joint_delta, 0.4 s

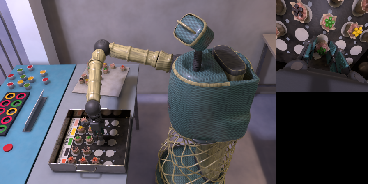R joints 102 26 76 110 98 79 -84, 643 46 68, -1 0 -100, -24 -97 0, 39. Torso joints 546. Base. Camera 530 1080 1261, -10 -75 -65, -98 18 -5

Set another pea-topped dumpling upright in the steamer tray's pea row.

R473497488498466481507499 B500500500
